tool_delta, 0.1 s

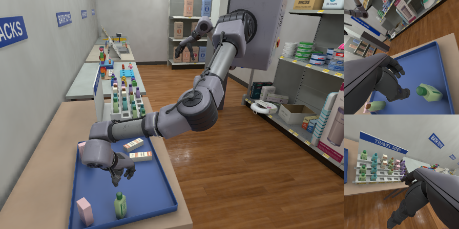R 88 274 1376, 0 100 0, -88 0 48, 96, tips 15 -12 123, 26 105 124, 5 106 125, -16 106 122, -40 102 103. L -171 582 614, -19 97 14, -61 0 -80, 39, tips 15 -20 125, 23 -74 125, 5 -73 125, -11 -40 66, -27 -38 59. Base. Camera 742, 1 44 90, 100 -3 0

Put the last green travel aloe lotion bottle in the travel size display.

R500500500 L515525511501499503501t500501500r500500500l500500500 B500500500
